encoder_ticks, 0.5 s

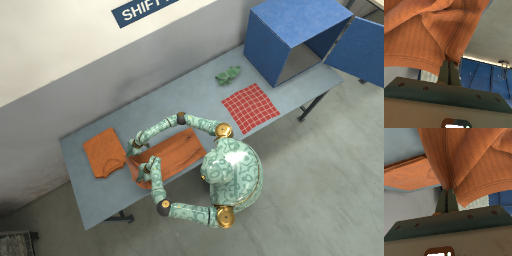R joints 89 27 -69 70 83 -55 22, 758 -111 176, 66 43 -61, -55 84 0, 4. L joints 116 0 -113 77 95 -108 148, 652 50 174, 65 42 -63, -55 84 -1, 4. Torso joints 245. Base. Camera 129 237 1547, 13 -38 -92, -99 -7 -11
3060,2357,1257,2839,2988,1420,2304,4,3368,2048,764,2926,3133,820,3733,4,245,0,0,2048

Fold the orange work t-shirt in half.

3060,2359,1257,2843,2985,1420,2307,1,3369,2049,764,2929,3134,819,3735,1,245,-92,-60,2050
